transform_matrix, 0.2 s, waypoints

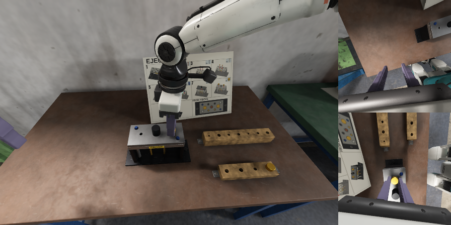R 432 -9 153, 0 1 -100, -99 15 0, 26. L 318 356 259, 0 0 -100, -10 -100 0, 50. Base. Camera 151 0 507, 71 0 -71, 0 -100 0
right matrix: -0.150 -0.989 0.000 0.432 -0.989 0.150 0.005 -0.009 -0.005 0.001 -1.000 0.153; gripper: 0.026
left matrix: 0.995 -0.097 -0.001 0.318 -0.097 -0.995 0.000 0.356 -0.001 0.000 -1.000 0.259; gripper: 0.050
base: 0.000 0.000 0.000

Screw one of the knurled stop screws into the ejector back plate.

right matrix: -0.141 -0.990 0.000 0.433 -0.990 0.141 0.004 -0.010 -0.004 0.000 -1.000 0.155; gripper: 0.034
left matrix: 0.995 -0.097 -0.002 0.317 -0.097 -0.995 0.001 0.356 -0.002 0.000 -1.000 0.258
